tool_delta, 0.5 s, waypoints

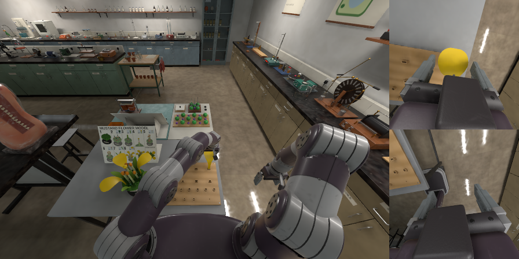R 372 673 292, 0 100 0, 100 0 0, 94. L 106 766 548, 0 97 26, 100 0 1, 88. Base. Camera 902, 0 70 71, 100 0 0

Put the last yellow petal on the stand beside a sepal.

R500500500500500500500 L494499521500501501500
